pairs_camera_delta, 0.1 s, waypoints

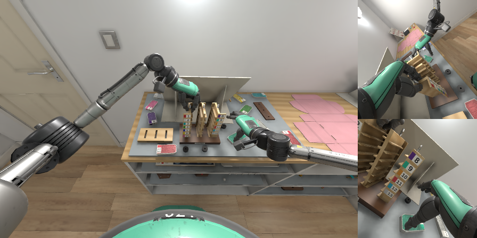R 253 44 564, -5 30 95, -12 -95 29, 96, tips 15 -12 123, 21 106 124, 4 106 125, -13 107 122, -28 104 102. L 46 -45 501, 11 67 74, -99 11 5, 3, tips 15 -37 125, 24 -55 126, 6 -56 125, -10 -43 56, -22 -42 51. Base. Head 0 45. Camera 539, 0 -67 -74

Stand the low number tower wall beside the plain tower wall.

R: position x=+1 y=+0 z=+0 rotation rx=+0.1 ry=-0.1 rz=-0.2 thumb thumb_x=+0 thumb_y=+0 thumb_z=+0 middle middle_x=+0 middle_y=+0 middle_z=+0 ring ring_x=+0 ring_y=+0 ring_z=+0 | L: position x=+0 y=+0 z=+0 rotation rx=-0.2 ry=+0.1 rz=+0.0 grip=+4 thumb thumb_x=+0 thumb_y=+3 thumb_z=+0 index index_x=-1 index_y=-3 index_z=+0 middle middle_x=+0 middle_y=-3 middle_z=+0 ring ring_x=+0 ring_y=+0 ring_z=+0 little little_x=+0 little_y=+0 little_z=+0 | base forward=+0 left=+0 turn_left=+0.0 | head pan=-0.2 tilt=+0.0
